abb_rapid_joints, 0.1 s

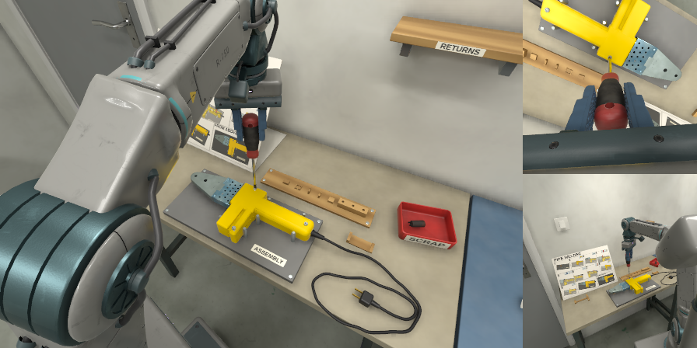R joints 28 12 52 78 -10 94 -19, 485 111 219, 0 0 -100, -68 74 0, 31. Torso joints 253. Camera 192 -193 567, 49 46 -74, 67 -74 -3
MoveAbsJ [27.5,12.3,52.4,77.9,-9.6,94.4,-19.1], vmax, fine, tool0;
g_MoveTo 30.9;
Set_torso [253.4];

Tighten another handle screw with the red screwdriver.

MoveAbsJ [23.1,11.6,46.8,77.9,-8.1,94.4,10.9], vmax, fine, tool0;
g_MoveTo 21.6;
